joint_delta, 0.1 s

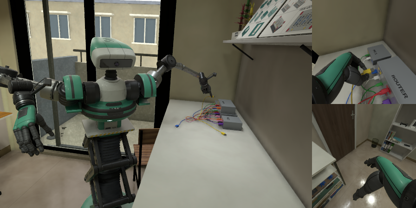R joints 63 117 -43 131 103 -47 53, 416 -336 215, 15 45 -88, 94 -34 -1, 96, tips 15 -12 123, 21 106 124, 4 106 125, -13 107 122, -28 104 102. L joints 51 138 -104 68 -76 31 -82, -112 898 154, 28 40 -87, 84 -55 1, 3, tips 16 -34 124, 17 -59 125, 6 -45 63, -10 -43 56, -22 -42 51. Torso joints 236. Base. Camera 1166 -315 568, -84 46 -29, 46 89 5

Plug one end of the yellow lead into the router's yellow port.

R498498502500497499503500 L564451454444499449464497t501490497i501509497m500500500r500500500l501501501 B500500500
